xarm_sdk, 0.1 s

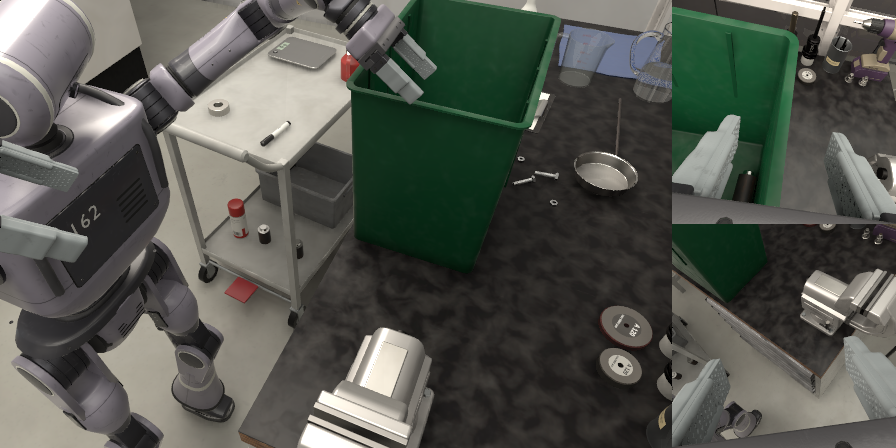R 350 -188 512, 49 53 -69, 72 -69 -2, 94. L 578 308 439, 79 0 -61, 0 -100 0, 70. Camera 739 -416 870, -27 64 -72, 92 39 0
right.set_servo_cartesian([350.0, -187.6, 512.1, -178.0, -46.1, 44.8])
right.set_gripper_position(850)
left.set_servo_cartesian([578.0, 307.8, 439.3, -179.8, -52.6, -0.1])
left.set_gripper_position(633)

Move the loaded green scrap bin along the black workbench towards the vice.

right.set_servo_cartesian([350.2, -187.3, 512.1, -178.0, -46.0, 44.8])
left.set_servo_cartesian([584.8, 307.1, 415.3, -179.8, -52.7, 0.0])
